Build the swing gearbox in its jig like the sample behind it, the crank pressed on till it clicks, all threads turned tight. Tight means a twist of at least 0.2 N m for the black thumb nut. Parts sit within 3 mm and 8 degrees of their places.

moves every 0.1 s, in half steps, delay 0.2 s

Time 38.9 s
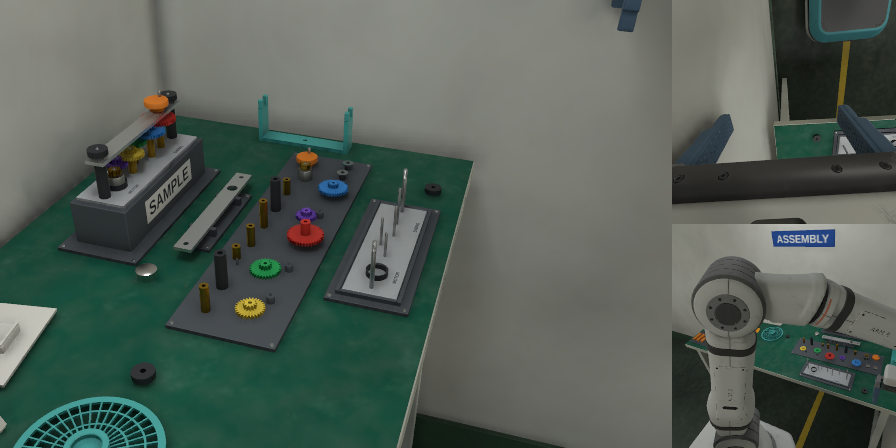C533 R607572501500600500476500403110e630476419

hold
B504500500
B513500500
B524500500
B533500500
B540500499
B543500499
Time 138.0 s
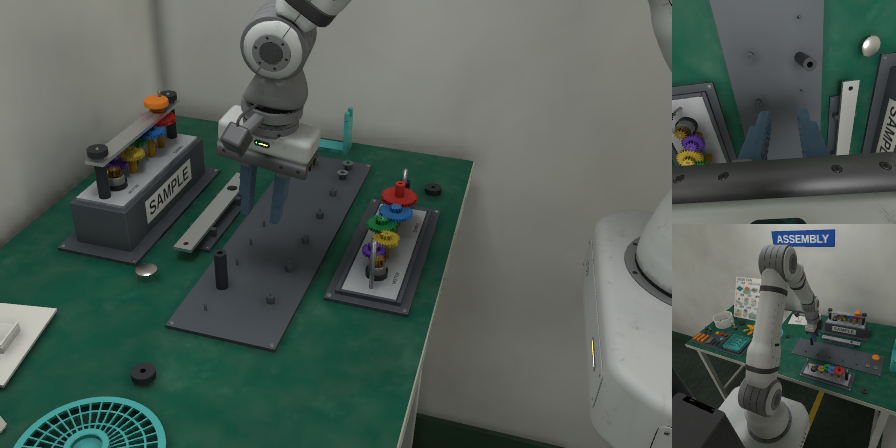C533 R478619433487599509405485527028e548493415

R468522480
R488524494
R498516501
R500508503
hold
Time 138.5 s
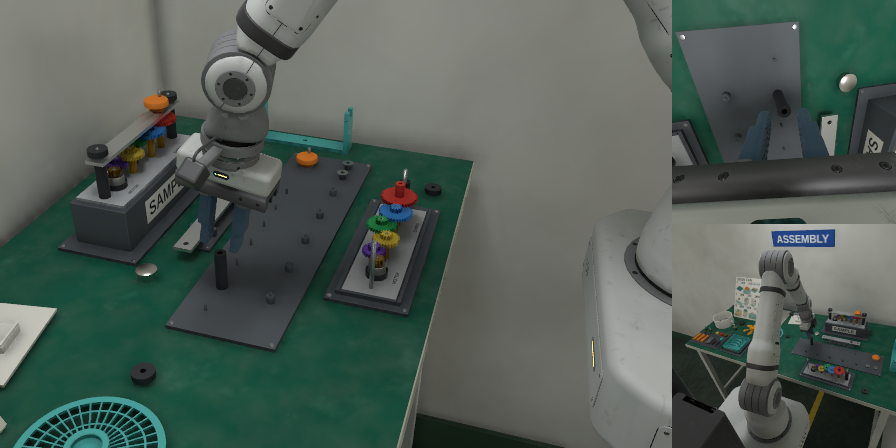C533 R471625427485598510405483526028e541498412

hold
hold
R498490501495502491500
R498482501491502482500
R497486503486500480500
R497494503486500480500
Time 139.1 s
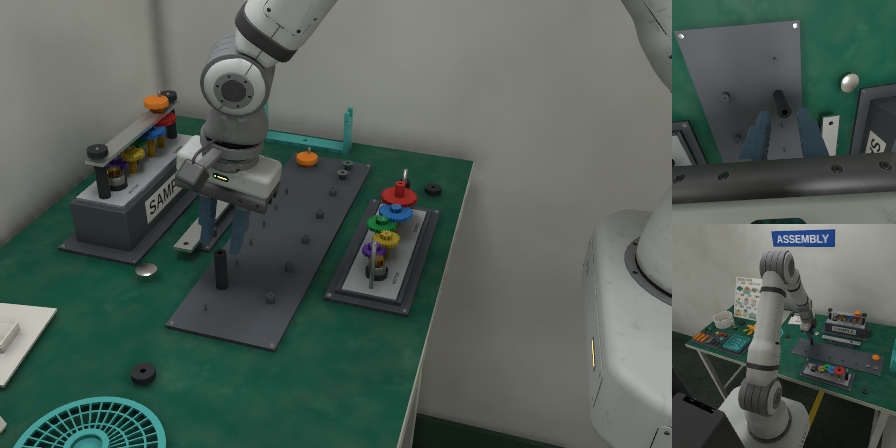C533 R470624428489599508405487527028e540499413

R498508501
R500518500496500495500
R502516499
hold
hold
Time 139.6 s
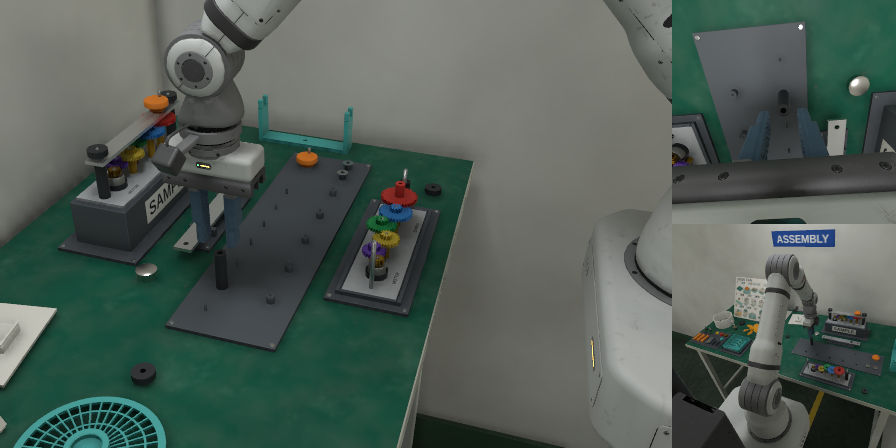C533 R470625428500600500404501527028e536503416

hold
hold
R500510500
R502520499
R502526499
R500524500
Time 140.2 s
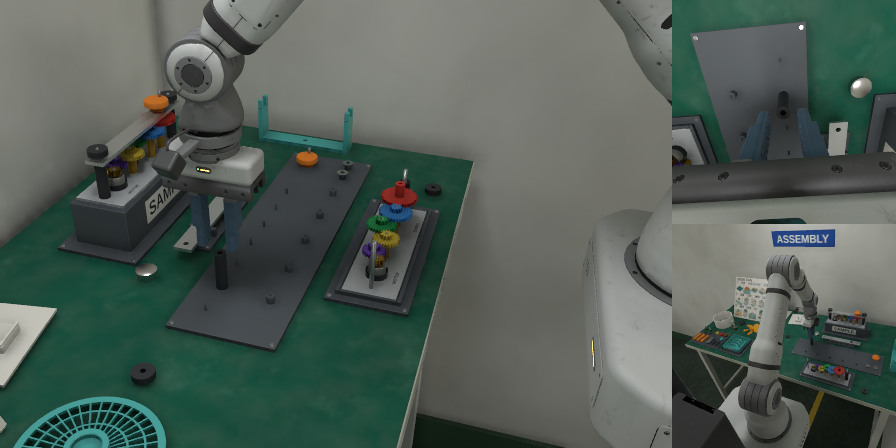C533 R470627428500600500404500528028e535504416

R500516500
R500510500
hold
hold
R500500500501500502472
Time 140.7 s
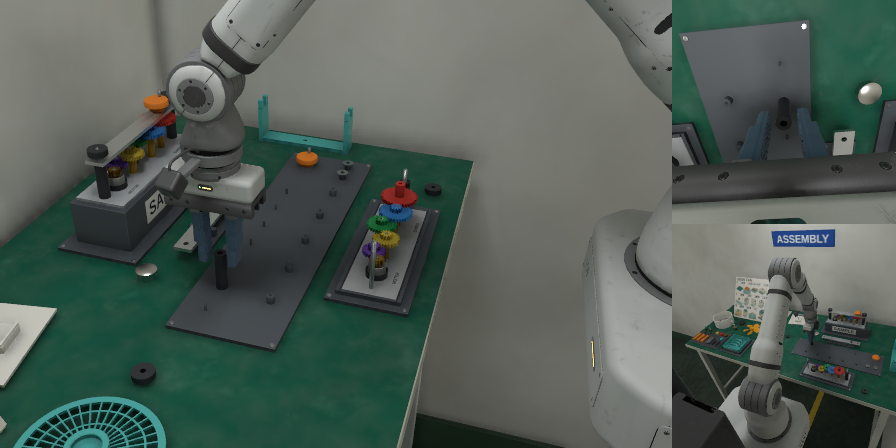C533 R470631428500600500404500528028e533506416

hold
R502498499500500500500
hold
hold
R500500500
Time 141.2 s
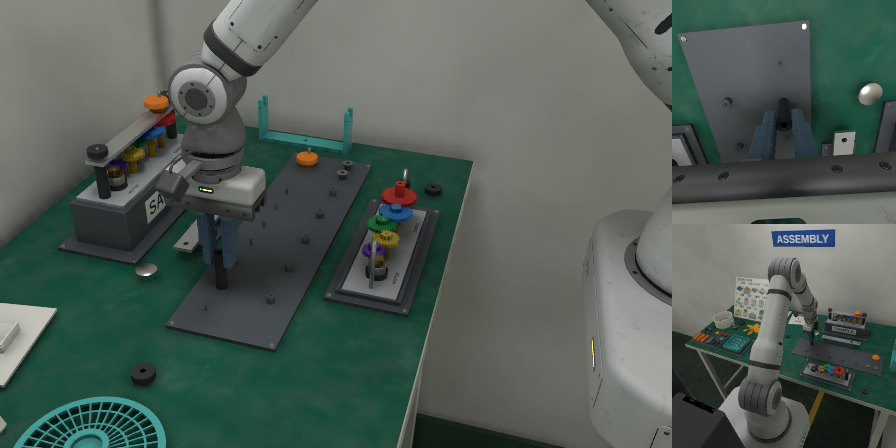C533 R470631428500600500404500528015e534506416

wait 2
R500482500
R506464501
R531450501
R560446501
R584448499
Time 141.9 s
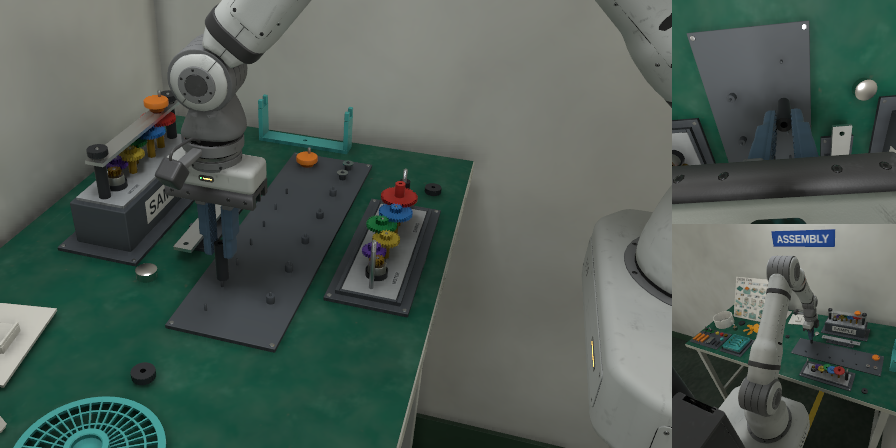C533 R473625428500600500404500528015e538502415

R597452499
R601456498
R602458500
R602458500
R601460501
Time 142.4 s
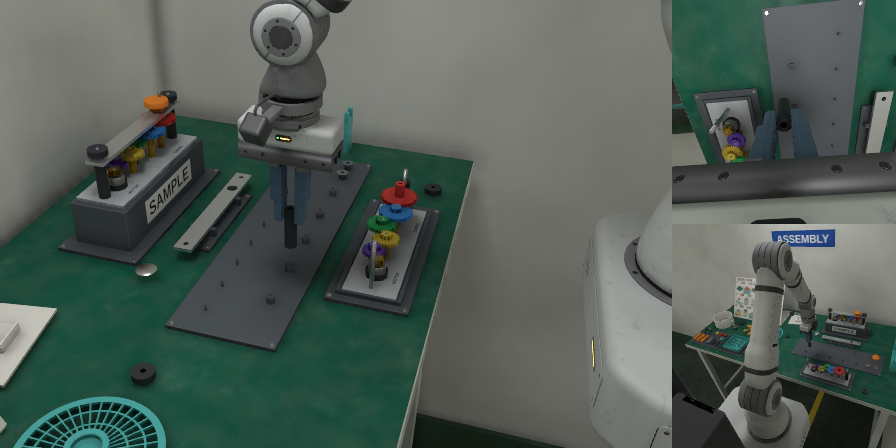C533 R498612428499600500404499528015e559486413

R590472500
R568490499
R537508498
R511520501
R501516502
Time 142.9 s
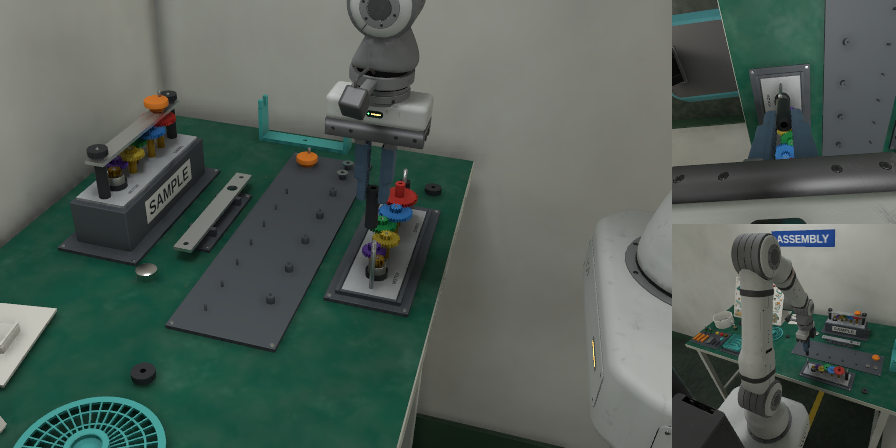C533 R518607427499600500404500528015e576478411

R498508501
hold
hold
hold
R499502498
R499506498
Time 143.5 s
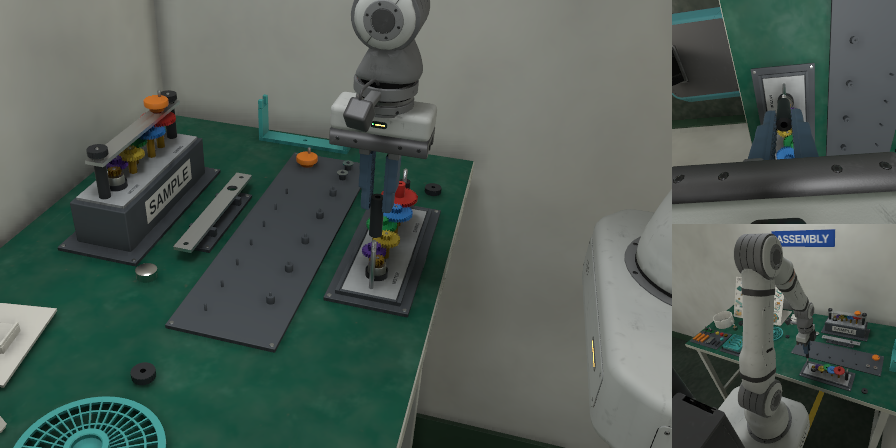C533 R518610428500600500404500528015e574479412

R499512498
R502516499
hold
hold
R500500500
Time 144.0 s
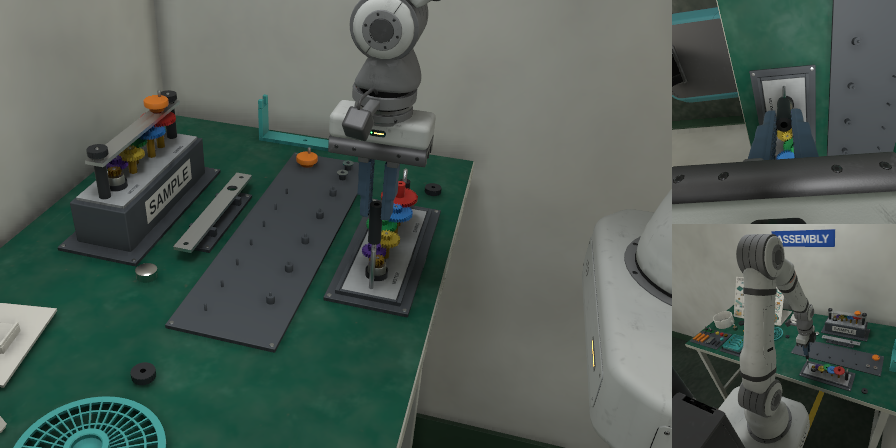C533 R518613427500600500404500528015e572480412

hold
R500502500
R500510500
R500522500
R500536500
R500546500
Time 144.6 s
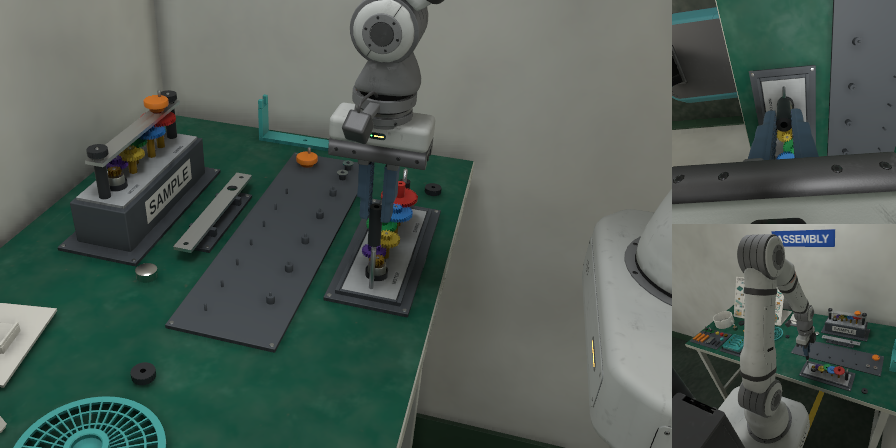C533 R518615427500600500404500528015e570481413

R503556500
R503572500
R500548500
R502526499
R500516500
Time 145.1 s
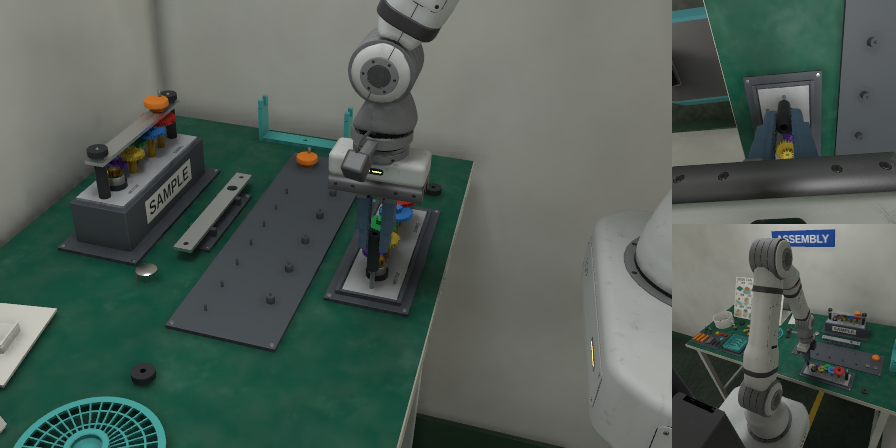C533 R518628427500600500404500528015e559487416

R499510498500500500510
R500504500500500500509
hold
hold
R500498500
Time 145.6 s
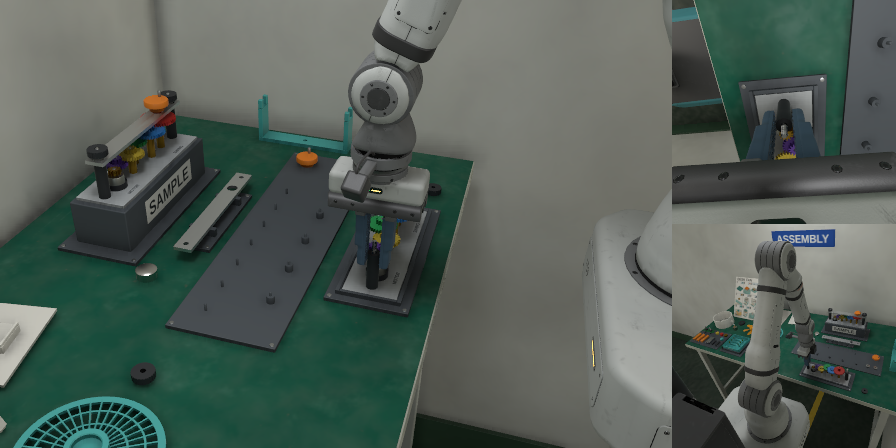C533 R518630427500600500404500528025e556488417

hold
hold
hold
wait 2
R500474500
R498448501
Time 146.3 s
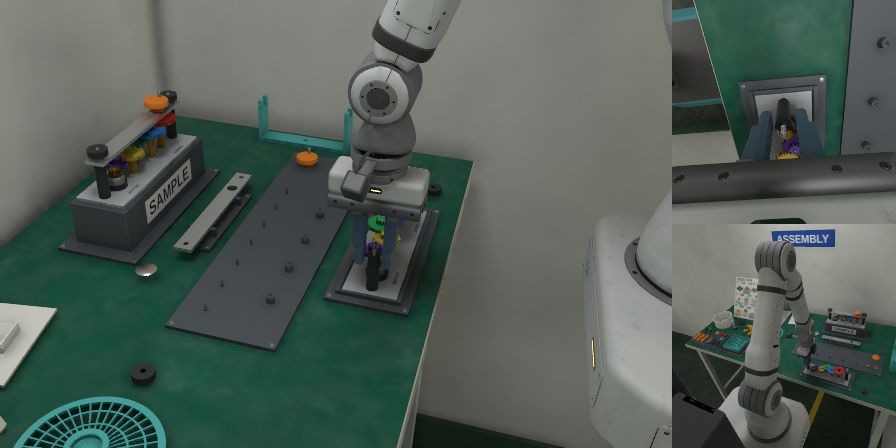C533 R518630427500600500404500528024e556488417

R488434510
R473436524500500500514
R451462542
R436492554
R428514561
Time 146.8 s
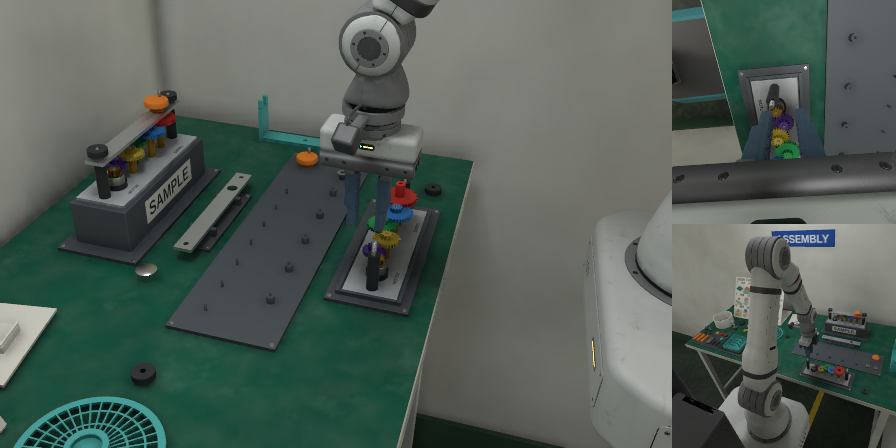C533 R510616434500600500404500528030e565483416

R427520562
R429520562
R431518561
R429518562
R429520562
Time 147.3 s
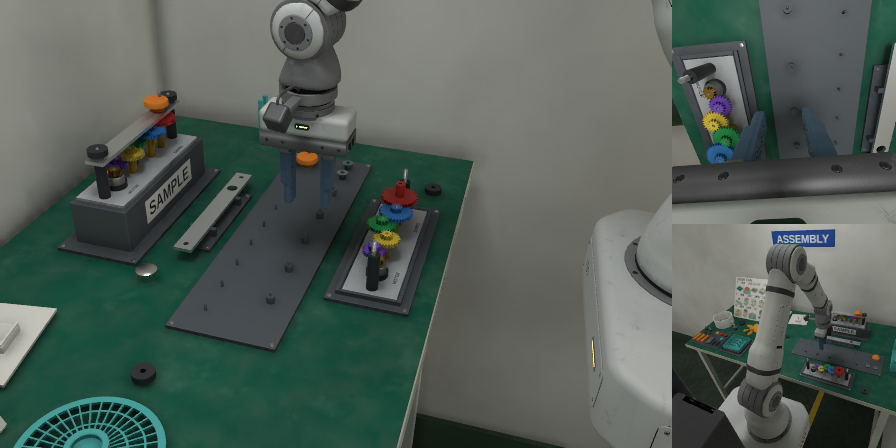C533 R493620449500600500404500528038e551493425

R429520562
R430520559
R430520559
R432522560
R440526553
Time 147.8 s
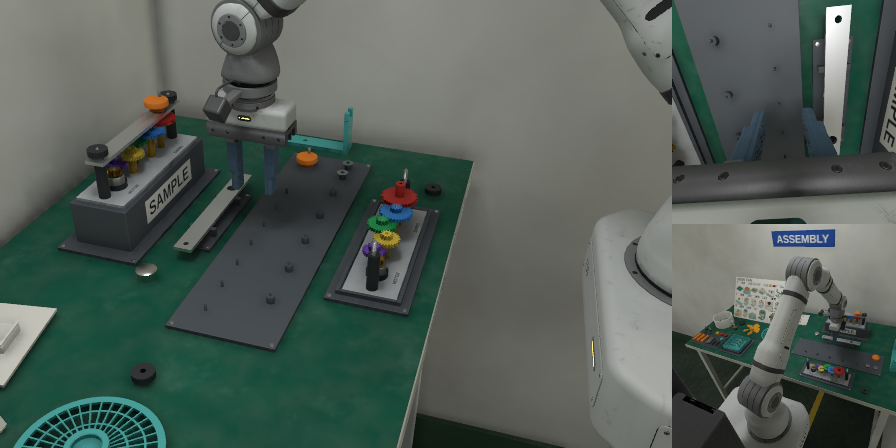C533 R474626465500600500404500528038e538508435

R453528540
R474528521
R492526506
R500516500
R500506500
